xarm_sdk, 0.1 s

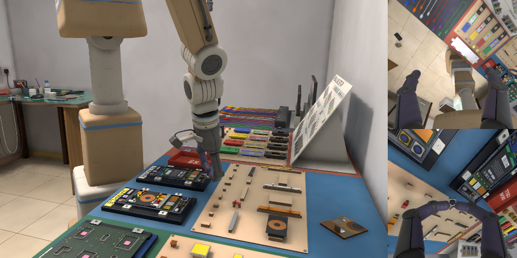R 163 -428 843, 20 21 -96, 5 97 22, 8, tips 0 -13 130, 0 12 131. L 397 99 1287, 0 0 -100, 0 -100 0, 126, tips 0 75 146, 0 -74 147. Base. Camera -168 -1044 1145, 41 88 -26, 91 -42 0
right.set_servo_cartesian([163.0, -428.3, 842.7, 166.9, 10.6, 174.6])
right.set_gripper_position(55)
right.move_thumb(0.0, -12.6, 130.0)
right.move_index(0.0, 12.1, 131.1)
left.set_servo_cartesian([396.7, 99.5, 1286.9, -179.9, 0.1, 0.0])
left.set_gripper_position(850)
left.move_thumb(0.0, 74.6, 146.0)
left.move_index(0.0, -74.0, 146.6)
base.move(0.0, 0.0, 0.0)

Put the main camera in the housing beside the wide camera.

right.set_servo_cartesian([171.5, -405.4, 842.8, 170.1, 4.5, 161.5])
right.set_gripper_position(0)
right.move_thumb(0.0, -9.2, 128.2)
right.move_index(0.0, 6.6, 128.6)
left.set_servo_cartesian([396.9, 99.5, 1286.8, -180.0, 0.1, 0.0])
base.move(0.1, 0.0, 0.0)
